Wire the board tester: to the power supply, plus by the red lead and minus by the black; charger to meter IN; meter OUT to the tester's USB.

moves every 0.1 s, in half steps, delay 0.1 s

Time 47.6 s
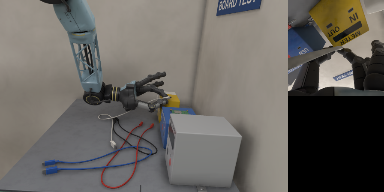C517 R525566466600503504499442581003t500487676i530606671m500512678r470607670e445470395

R500500500501500498500t500504498i500496502m500492497r500495503
Rt500502499i500500499m500494498r500499500
Ri500503498r500503498
Rt500505498i500503499m500490496r500503499
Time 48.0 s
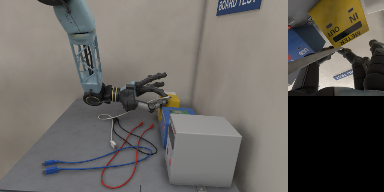C517 R525566466600503504498441581003t500486676i530604671m500512678r470604671e445471395

Rt500507497i500497502m500489495r500497502
R493496497507498505500i500492504r500493504
R479490494518494509500i500493504e515482463
R472486495525492512500i500494503m500489496r500494503
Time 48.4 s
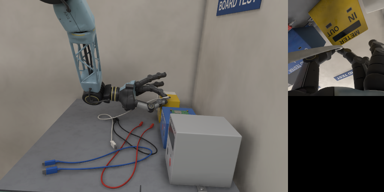C517 R523565466600505505499438579002t500487676i530601673m500512678r470601673e445470394

R471488497528492516500i500495502m500488495r500495502
R471492503528492516500t500509497m500486494
R470494505526492515500t500510496i500498501m500484493
R472496506527492513500t500511495m500482491
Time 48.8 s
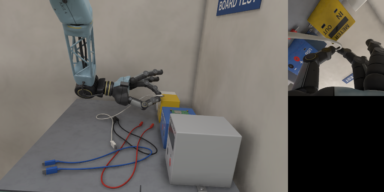C517 R516563466598514514502422562002t500487676i530595676m500512678r470595676e448464383

R474500511527492513500t500509496m500484493r500499501e510502459
R475504514526490515500t500508497i500499501m500486494
R476506516526490515500t500509496m500484493
R478504517529492514500t500511496m500482492
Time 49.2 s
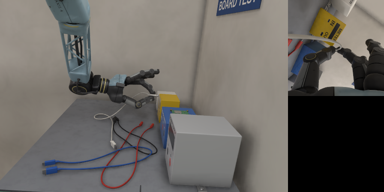C517 R510564470595520523508411545001t500487676i530595677m500512678r470595676e450465375

R479510520529492514500t500512495m500479491
R484514519526490515500t500514494m500477489
R487516521526490515500
R489520522527492513500m500478489
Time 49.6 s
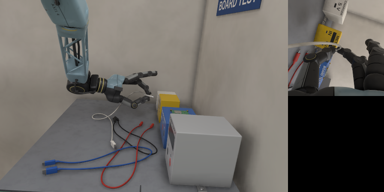C517 R506566474591524533515405526001t500487676i530594677m500511678r470594677e451469369

R493522523527492513500e503544465
R497526523526490515500
R503528519528490516500
R506532522529490514500
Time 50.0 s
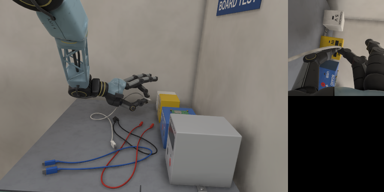C517 R506572480586525544524403507001t500487676i530594677m500511678r470594677e451478363

R513534520527490513500
R509526514520492510500
hold
R500502500502498501500t500511495m500481491
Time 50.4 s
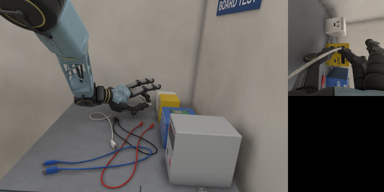C517 R507577483583524551531405494001t500487676i530594677m500511678r470594677e450485360

Rt500507497i500499500m500487494r500499500
R503500499t500506498m500489496
hold
Ri500501499r500501500
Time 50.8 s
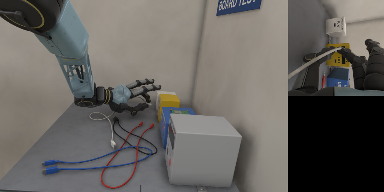C517 R508577483583524551531405494002t500487676i530593677m500512678r470593677e450485359

R502498501
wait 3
Rt500509496i500501500m500485493r500501499
Rt500511495m500483492
Rm500482492
hold
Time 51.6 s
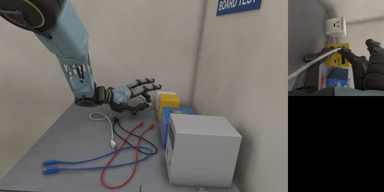C517 R508577483583524551531405494001t500487676i530595676m500511678r470595676e450485359

Rr500499500
hold
hold
hold
R498500499
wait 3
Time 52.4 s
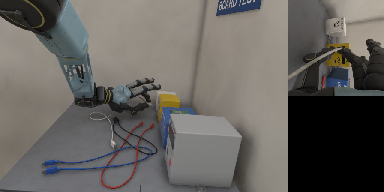C517 R508577483583524551531405494001t500487676i530595676m500511678r470594676e450485359

R508502501
R516506502499498502500
R518508503499496502500
R518506503499496502500
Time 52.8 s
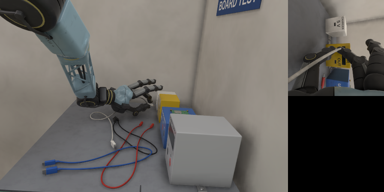C517 R510578483582524552532405495001t500487676i530595676m500511678r470594676e450485359

R521506502499496502500
R519504501499496502500
R511504500
hold
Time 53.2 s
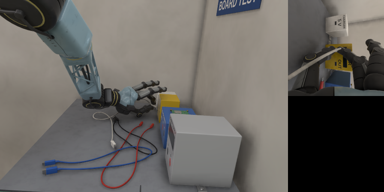C517 R514579484580525554533406496001t500487676i530595676m500511678r470594676e450485359

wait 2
R500498500
hold
R501498503
hold
R502500501
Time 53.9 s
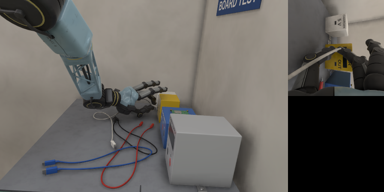C517 R514579484580526554533406496001t500487676i530595676m500511678r470594676e450485359

hold
R503502499
R504502500
Rt500511496m500480491
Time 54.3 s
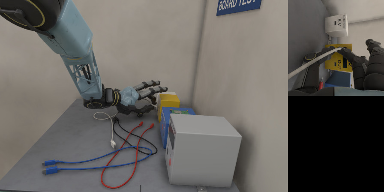C517 R514579484580526554533406496001t500487676i530595676m500511678r470594676e450485360

R500500500t500515493m500475487r500501500
hold
hold
Rt500515494
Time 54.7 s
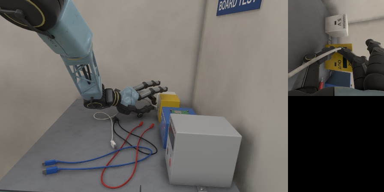C517 R514579484580525554533406496001t500487675i530595676m500511678r470595676e450485360

R500500500
hold
Rt500516493i500499500m500474487r500499500
Rt500517492m500472485
Rt500518492m500471485
R502500501m500471484
hold
Rt500519490m500468482
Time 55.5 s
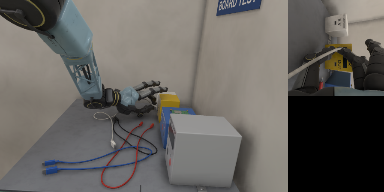C517 R514579484580526554533406496000t500487676i530594676m500511678r470594676e450485360

Rt500523488m500463478
Rt500527485m500458472
Rt500522489i500498501m500463478r500498501
Rt500517492m500471484
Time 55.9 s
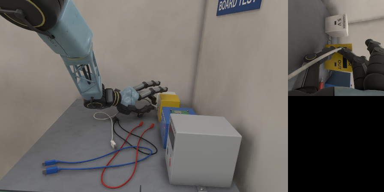C517 R515579484580526554533406496000t500488675i530593677m500511678r470593677e450485360

Rt500519491i500499501m500468482r500499501
hold
Rt500521490i500501500m500465480r500501500
Rt500523488m500462477
R502498501m500463477
Rt500518491i500499500m500469482r500498501
Rt500519491m500468482r500499500
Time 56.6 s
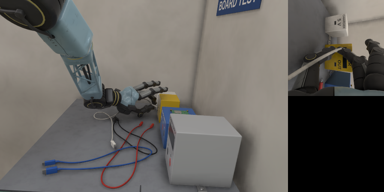C517 R515579484580526554533406496000t500488675i530593677m500511678r470593677e451485360

Rt500523488i500501500m500463477r500501500
Rt500526486m500458473
Rt500530483m500454468
Rt500533480m500450462
R500498500t500536477m500446457
Ri500500499
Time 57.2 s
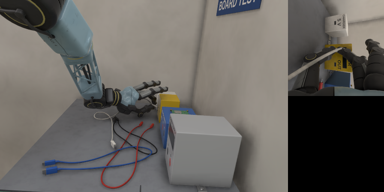C517 R515579484580526554533406496000t500488675i530594677m500511678r470595677e451485360

Rt500532481i500499500m500450463r500499500
Rt500529484i500498500m500454468
Rt500532480i500499500m500450462
Rt500532481m500450463
R503500499t500528485i500501500m500455470
Rt500525487m500459474
Rt500523488i500501500m500461476
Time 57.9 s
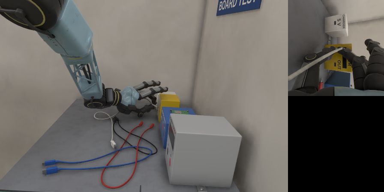C517 R515579484580526554533406496000t500488675i530593677m500511678r470593677e451485360

R502502501t500522489m500463478
Rt500521490m500464479
Rt500520490m500465480r500501499
R503500499m500466480
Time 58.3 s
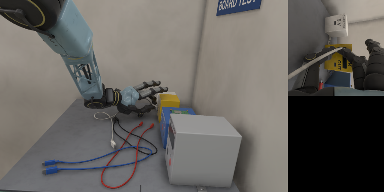C517 R515579484580526554533406496000t500488675i530594677m500511678r470593677e450485360

Rt500519491m500467481
hold
hold
R503502499499500502500
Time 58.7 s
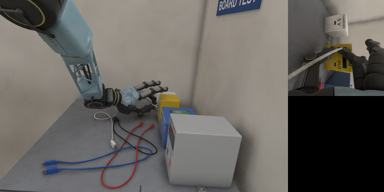C517 R515579484580526554533406496000t500488675i530594677m500511678r470594676e451485360

hold
R503504499497500501500m500468482
R502504501497500503500
R504504500
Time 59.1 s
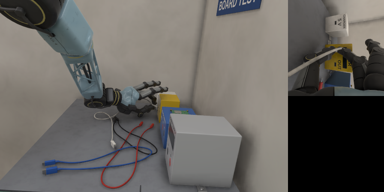C517 R515579484579527554534406498000t500488675i530594677m500511678r470594676e451483360

R504506500
R503506499499500502500
hold
hold
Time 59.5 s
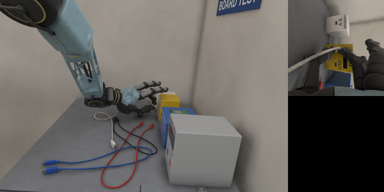C517 R515579484579528554535406498000t500488675i530594677m500511678r470594676e451483360

R504506500499500502500
R504506500497500503500
R504506500496500505500
R504508500
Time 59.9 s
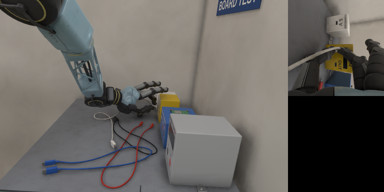C517 R515579484579530554536407499000t500488675i530594677m500511678r470594676e451482360

R505508498499500504500
R505510498499500504500
R507508499499502504500
hold
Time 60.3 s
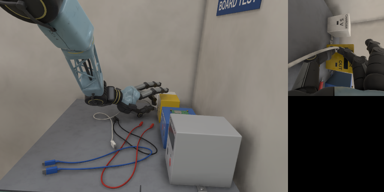C517 R515580484578532554538407500000t500488675i530594677m500511678r470594676e451481361

hold
hold
R507508499499500504500
R507510499
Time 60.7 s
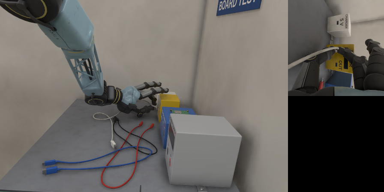C517 R515580484578532554538408500000t500488675i530594677m500511677r470594676e451481361

R507510499498500506500
R507512499
R507512499496500505500
hold
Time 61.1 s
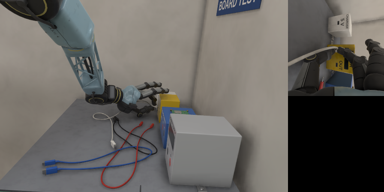C517 R515580484577534554540408501001t500487676i530594677m500511677r470594676e451480361

R509510499499502504500
hold
hold
R510512497
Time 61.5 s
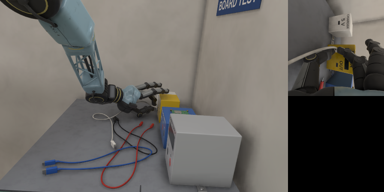C517 R515580484577535553541409501001t500487676i530594677m500511677r470594676e451479361

hold
R510514496499500504500
R510516496
Rt500520490m500469484
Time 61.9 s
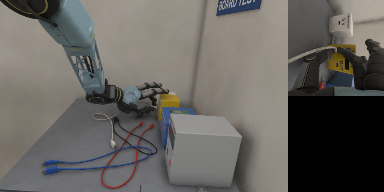C517 R515581484577535553541409502001t500487676i530594677m500512677r470594676e451479361

R510516496
hold
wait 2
R512514496
R514514497
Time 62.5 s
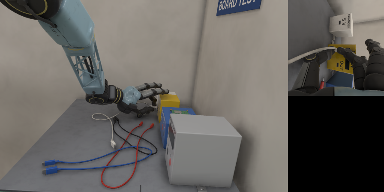C517 R515581484577535554541409502002t500487676i530594677m500512677r470594676e451480361

hold
R516516498
R517516496
R517516496
